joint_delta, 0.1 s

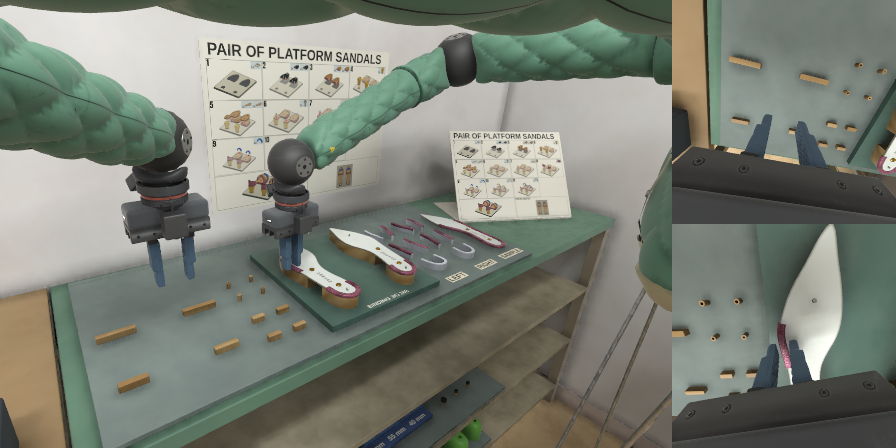R joints 87 12 -112 94 -95 67 -95, 705 139 66, 0 0 -100, -1 -100 0, 16. L joints 91 62 -110 109 83 -72 37, 709 382 131, 0 0 -100, -19 -98 0, 34. Torso joints 784. Camera 172 621 441, 61 -70 -37, -74 -67 4

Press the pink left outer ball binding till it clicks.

R502502501502502502500508
